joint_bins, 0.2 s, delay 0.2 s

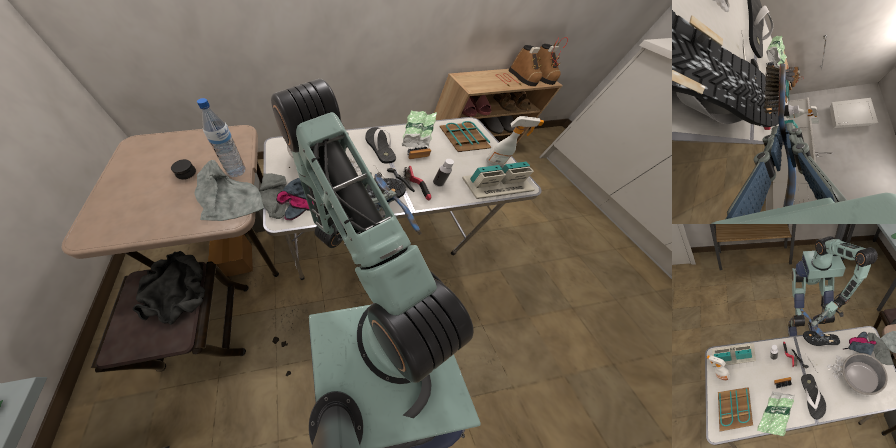R joints -21 62 -4 128 75 -78 93, 474 -145 121, 52 -84 -18, 19 -9 98, 9. Torso joints 305. Base. Camera -10 125 729, 55 -9 -83, -16 -99 0

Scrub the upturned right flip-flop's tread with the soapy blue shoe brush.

141 142 113 126 107 133 141 0 128 128 128 128
